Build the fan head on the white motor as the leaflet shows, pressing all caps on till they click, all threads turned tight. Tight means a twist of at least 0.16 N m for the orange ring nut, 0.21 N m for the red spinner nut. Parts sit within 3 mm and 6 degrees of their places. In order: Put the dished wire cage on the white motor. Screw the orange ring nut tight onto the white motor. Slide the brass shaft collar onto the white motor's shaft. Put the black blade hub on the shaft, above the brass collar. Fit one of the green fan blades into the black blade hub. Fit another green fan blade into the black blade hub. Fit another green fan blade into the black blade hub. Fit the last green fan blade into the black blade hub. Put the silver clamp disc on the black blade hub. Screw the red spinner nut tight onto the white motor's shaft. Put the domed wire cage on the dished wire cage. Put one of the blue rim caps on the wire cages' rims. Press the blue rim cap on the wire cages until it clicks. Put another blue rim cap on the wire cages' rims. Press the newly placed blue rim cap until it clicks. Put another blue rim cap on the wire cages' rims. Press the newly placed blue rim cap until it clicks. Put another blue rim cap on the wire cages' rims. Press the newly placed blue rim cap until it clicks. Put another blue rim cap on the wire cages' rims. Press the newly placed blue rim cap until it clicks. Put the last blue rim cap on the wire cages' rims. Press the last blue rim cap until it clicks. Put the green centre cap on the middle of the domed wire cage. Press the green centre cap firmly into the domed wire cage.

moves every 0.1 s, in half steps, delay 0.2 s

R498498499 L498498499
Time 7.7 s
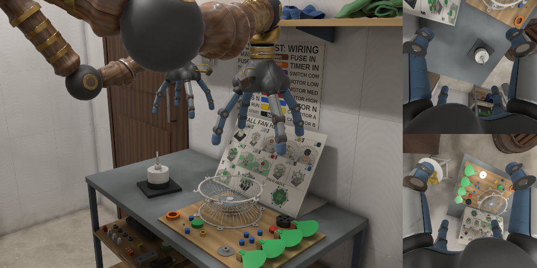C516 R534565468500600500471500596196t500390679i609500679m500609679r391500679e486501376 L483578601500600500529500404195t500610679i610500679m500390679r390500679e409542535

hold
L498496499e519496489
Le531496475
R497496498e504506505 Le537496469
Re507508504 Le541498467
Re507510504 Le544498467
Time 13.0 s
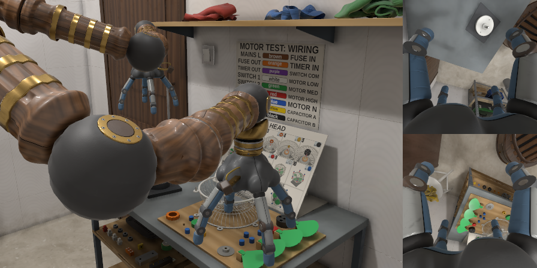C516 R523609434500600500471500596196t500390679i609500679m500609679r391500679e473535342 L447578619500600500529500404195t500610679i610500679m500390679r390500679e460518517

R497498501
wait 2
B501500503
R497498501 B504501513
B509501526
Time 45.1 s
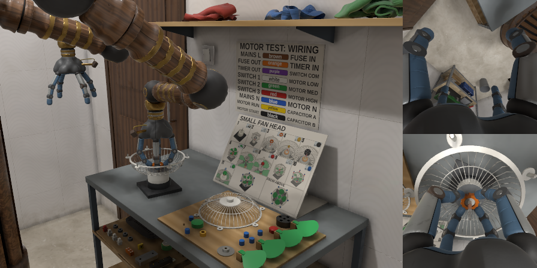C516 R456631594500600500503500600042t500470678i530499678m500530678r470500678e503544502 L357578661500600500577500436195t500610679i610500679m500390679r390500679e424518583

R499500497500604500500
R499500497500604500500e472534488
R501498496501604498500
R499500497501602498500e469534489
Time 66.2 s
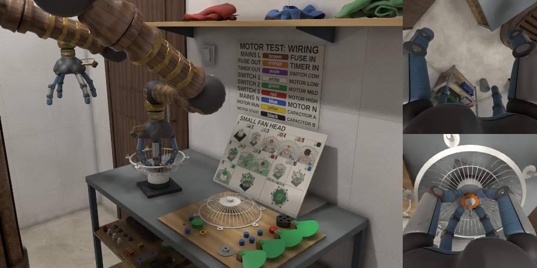C516 R456631594500600500498500600046t500468679i533500679m500533679r466500679e502546501 L357578661500600500577500436195t500610679i610500679m500390679r390500679e424518583

R499500497500558500500m500498500r500500499
R499500497500580500500t500509496i490501495m500492496r509500495e479528491
R499500497500596500500t500515494i482501492m499485492r517500492
R499500497500602500500t500518491i476500488m499478488r523500488e472536488
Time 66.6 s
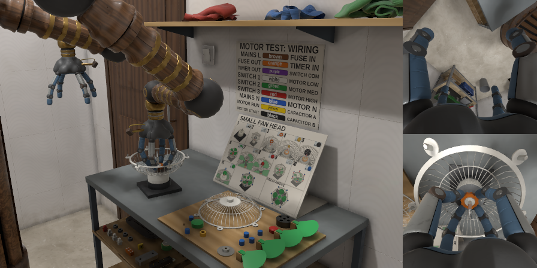C516 R456631594500600500527500596043t500468680i532499680m500530680r469500680e500549500 L357578661500600500577500436195t500610679i610500679m500390679r390500679e424518583

R499500497501600498500i478500489r522500489
R499500497501578498500
R499500497500554500500t500516492e483514496
R501500498500536500500i479498490
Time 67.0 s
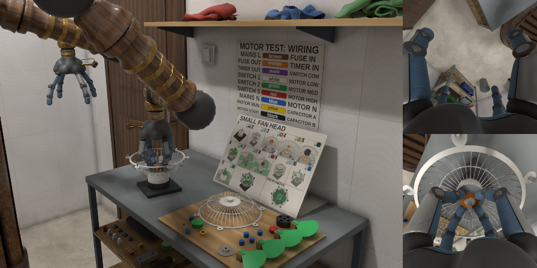C516 R456631594500600500585500552039t500471679i529500678m500529678r471500678e494557497 L357578661500600500577500436195t500610679i610500679m500390679r390500679e424519583

R501500498501526498500
R499498497503522499500
R499498497502522501500
R501500498500522500500
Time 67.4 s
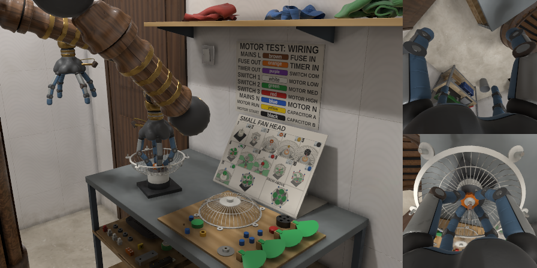C516 R456631594500600500597500523039t500471679i529500678m500529678r471500678e491560495 L357578661500600500577500436195t500610679i610500679m500390679r390500679e424519583

R501500498500522500500
R499498497500522500500
R499498497500522500500e495500504
R501500498500522500500m497478489r521499490
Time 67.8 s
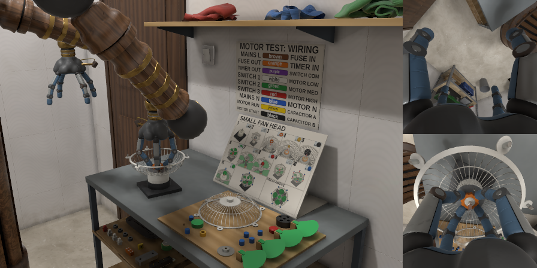C516 R456631594500600501600500506039t500471679i529500678m500529678r471500678e489562494 L357578661500600500577500436195t500610679i610500679m500390679r390500679e424519583

R501500498500522500500
R499500497501518498500
R499498497500500500500
hold
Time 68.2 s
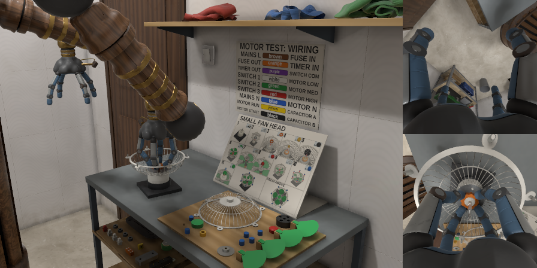C516 R456631594500600500599500489039t500471679i529500679m501529678r471501678e487563494 L357578661500600500577500436195t500610679i610500679m500390679r390500679e424518583

hold
hold
hold
Rt500515493i480498490m497479489r520499490
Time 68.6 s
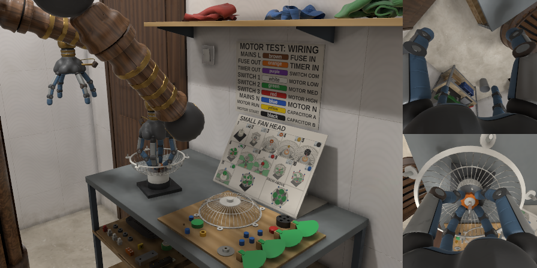C516 R456631594500600500599500489039t500471679i529500679m500529678r471500678e487563494 L357578661500600500577500436195t500610679i610500679m500390679r390500679e424518583

Rt500507497i490499496m499490496r510499496
R499496497t500499500i500500501m500500501r500500501
R499492497i501500500m500501500r499500500
R499484497t500499499i501500499m500501499r499500499
R501466496t500498500i502500499m500502499r498500499
R502450497t500495500i505500500m500505500r495500500
R502440494500502500500t500495500i505500500m500505500r495500500e518482509
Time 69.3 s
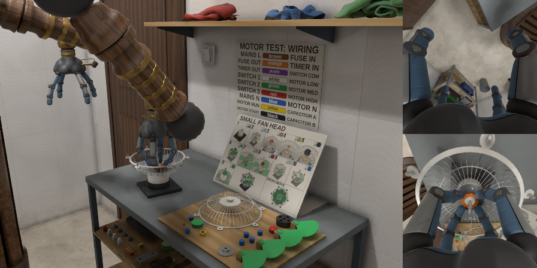C516 R456629594500600500599500489041t500470679i530500679m500530679r470500679e487563494 L357578661500600500577500436195t500610679i610500679m500390679r390500679e424518583

R504436486500504500500t500496500i504500500m500504500r496500500
R514446471500508500500
R521462454499514502500
R529478431497520501500
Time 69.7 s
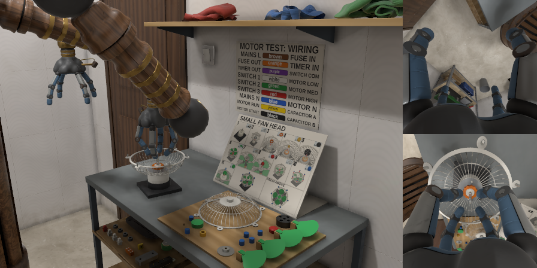C516 R456617593500600501599500488051t500464679i535500679m500535678r465500678e491561494 L357578661500600500577500436195t500610679i610500679m500390679r390500679e424519583

R538492415498526499500e523520429
R540504407498526499500e530516419
R543512406497526501500e516524415
R541520410497524501500e496534413
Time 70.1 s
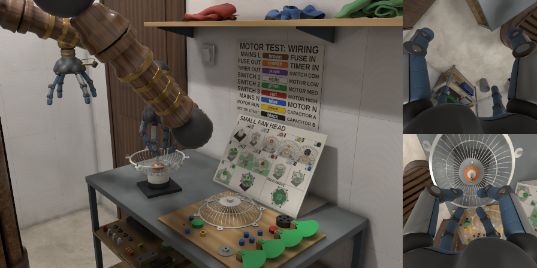C516 R463612580500600501596501474053t500464679i536500679m500536679r464500679e494566482 L357578661500600500577500436195t500610679i610500679m500390679r390500679e424518583

R540528411497522501500e484536412
R537534412497520501500e478532413
R535538415497516501500e481526417
R534540420497514498500e507504421
